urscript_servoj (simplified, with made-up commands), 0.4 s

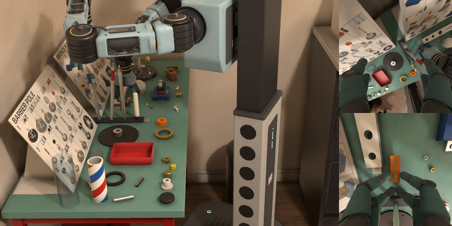R joints 82 11 -114 84 84 -64 -127, 437 -4 39, 0 0 -100, -92 -38 0, 16, tips 19 -16 131, 19 16 131, -19 7 130, -19 -7 131. L joints 88 43 -78 102 91 -101 143, 472 163 282, 0 0 -100, -10 -100 0, 112, tips 19 66 131, 19 -66 131, -19 -66 131, -19 66 131. Torso joints 716. Base. Camera -556 1457 906, 43 -77 -47, -89 -46 -5
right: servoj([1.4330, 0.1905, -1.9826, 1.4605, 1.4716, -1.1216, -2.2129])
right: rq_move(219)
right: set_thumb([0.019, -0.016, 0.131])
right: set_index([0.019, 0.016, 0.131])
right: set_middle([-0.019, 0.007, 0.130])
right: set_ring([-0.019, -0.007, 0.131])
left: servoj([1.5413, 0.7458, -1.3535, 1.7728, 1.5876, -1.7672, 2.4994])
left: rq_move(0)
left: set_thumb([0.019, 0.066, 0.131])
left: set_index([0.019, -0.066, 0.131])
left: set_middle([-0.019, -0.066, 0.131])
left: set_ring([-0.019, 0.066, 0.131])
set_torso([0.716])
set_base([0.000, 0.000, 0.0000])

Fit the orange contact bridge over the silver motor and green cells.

right: servoj([1.5783, 0.4670, -2.0299, 1.8392, 1.4474, -1.1296, -2.1451])
right: rq_move(253)
right: set_thumb([0.019, -0.014, 0.130])
right: set_index([0.019, 0.013, 0.130])
right: set_middle([-0.019, 0.005, 0.130])
right: set_ring([-0.019, -0.006, 0.130])
left: servoj([1.5438, 0.7453, -1.3521, 1.7724, 1.5897, -1.7699, 2.5000])
set_torso([0.714])
